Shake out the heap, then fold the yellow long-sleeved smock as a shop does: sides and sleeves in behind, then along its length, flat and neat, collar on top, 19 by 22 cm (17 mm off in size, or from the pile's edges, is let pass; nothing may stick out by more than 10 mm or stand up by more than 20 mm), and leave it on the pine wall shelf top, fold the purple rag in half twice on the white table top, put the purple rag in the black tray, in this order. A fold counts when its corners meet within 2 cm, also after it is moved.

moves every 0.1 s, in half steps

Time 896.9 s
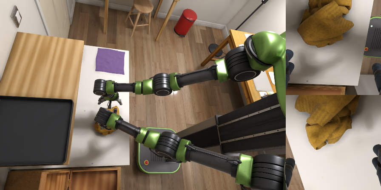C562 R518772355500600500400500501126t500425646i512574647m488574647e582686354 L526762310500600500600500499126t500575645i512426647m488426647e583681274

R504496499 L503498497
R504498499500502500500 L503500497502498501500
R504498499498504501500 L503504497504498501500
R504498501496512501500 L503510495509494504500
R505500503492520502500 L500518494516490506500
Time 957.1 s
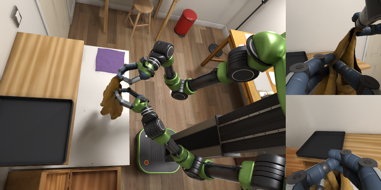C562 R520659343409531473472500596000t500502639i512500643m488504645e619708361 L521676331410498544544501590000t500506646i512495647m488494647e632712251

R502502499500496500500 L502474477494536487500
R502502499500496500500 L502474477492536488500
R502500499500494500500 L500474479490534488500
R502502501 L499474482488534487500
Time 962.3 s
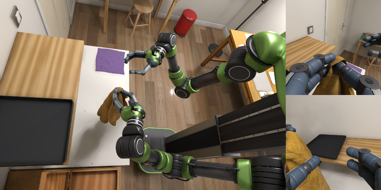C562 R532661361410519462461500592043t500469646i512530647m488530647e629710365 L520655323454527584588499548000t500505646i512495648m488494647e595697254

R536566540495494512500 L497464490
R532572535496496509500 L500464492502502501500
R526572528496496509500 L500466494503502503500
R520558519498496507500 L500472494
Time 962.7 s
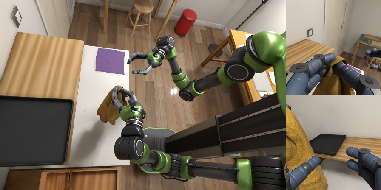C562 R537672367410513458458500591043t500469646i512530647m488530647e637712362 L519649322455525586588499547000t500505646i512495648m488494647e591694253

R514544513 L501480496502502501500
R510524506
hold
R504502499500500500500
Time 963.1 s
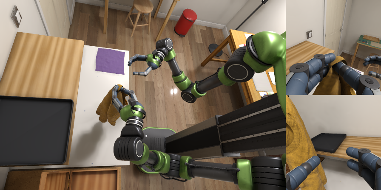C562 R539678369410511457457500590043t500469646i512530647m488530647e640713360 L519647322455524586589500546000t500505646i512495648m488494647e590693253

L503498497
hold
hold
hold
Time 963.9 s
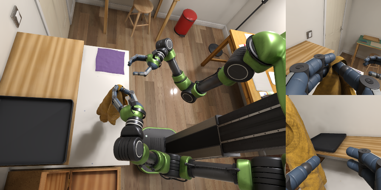C562 R539678369410511457457500590043t500469646i512530647m488530647e640713360 L519647321455524586589499546000t500505646i512495648m488494647e590693253

hold
hold
hold
hold
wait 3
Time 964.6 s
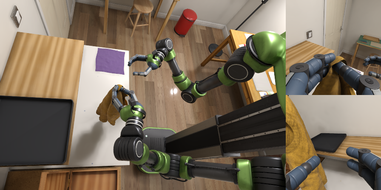C562 R539678369410511457457500590043t500469646i512530647m488530647e640713360 L519647321455524586589499546000t500505646i512495648m488494647e590693253

hold
hold
hold
hold
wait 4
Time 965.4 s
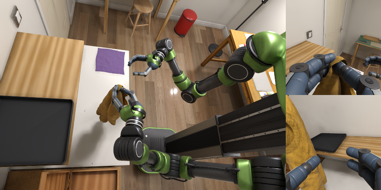C562 R539678369410511457457500590043t500469646i512530647m488530647e640713360 L519647321455524586589499546000t500505646i512495648m488494647e590693253

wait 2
R507504494t500502500i500498500m500498500
R511510487t500504499
R518524474499502502500t500502500
R527534461
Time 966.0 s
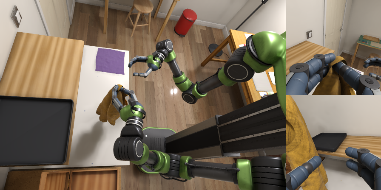C562 R540680367410510457457500590039t500472645i512528647m488528647e642713358 L519647322455524586589499546000t500505646i512495648m488494647e590693253

R531544448499504504500
R535550438499506504500
R533552431499506504500
R530552429499506504500
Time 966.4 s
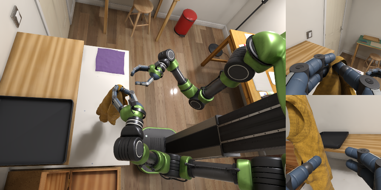C562 R545688358409508460460500592039t500471646i512528647m488528647e654713349 L519647321455524586589499546000t500505646i512495648m488494647e590693253

R525550427
R521548426499504502500t500501500
R515542425499504502500t500505499i500497500m500497500
R510540423499506504500t500502500i500498500m500498500
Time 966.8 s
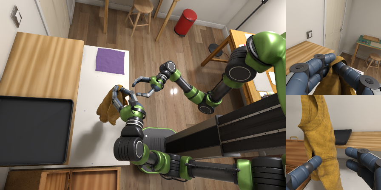C562 R548696346407506463462500593038t500472646i512527647m488528647e667711343 L519647321455524586589499546000t500505646i512495648m488494647e590693253

R505536420t500505499i500497499m500496499
R502534418499504502500t500499500i500500501m500499500
R501528423499504502500i500501500
R499524430499504502500i500501500
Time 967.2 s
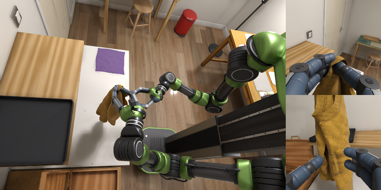C562 R548702333406504465465500594034t500474645i512526647m488525646e676708345 L519647321455524586589499546000t500505646i512495647m488494647e590693253

R499516444
R498510461
hold
R501502489500500500500
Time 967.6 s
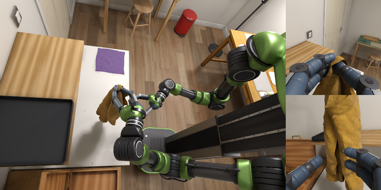C562 R547704326406503466466500594035t500473645i512526646m488526646e679708348 L519647321455524586589499546000t500505646i512495648m488494647e590693253

hold
hold
hold
R502498499500504500500t500504500i500496500m500496500
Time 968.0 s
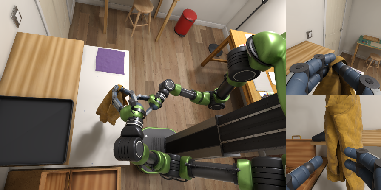C562 R547704325406503467467500594035t500473645i512526646m488526646e679708349 L519647321455524586589499546000t500505646i512495648m488494647e590693253

R501498498500508500500t500504499i500497499m500497499
R499496496500514500500t500513496i500490497m500490497
R496496495499522498500t500502500i500499500m500498500
R492496494501530498500t500509498i500493499m500493499
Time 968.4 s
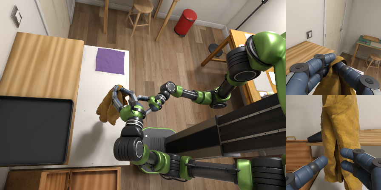C562 R546704325403504475475500597021t500481644i512520645m488519645e681707351 L519647321455524586589499546000t500505646i512495648m488494647e590693253

R490496494501534498500t500495502i500502502m500503502
R488498495501538498500
R486498495499538498500
R484496496499538498500t500497501
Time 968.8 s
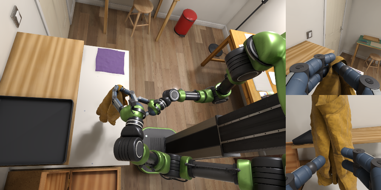C562 R543704325400506496496500600026t500478645i512521647m488521647e684706358 L519647321455524586589499546000t500505646i512495648m488494647e590693253

R482496497499538498500
R480494495499536498500
R478492496500532500500
R477492498
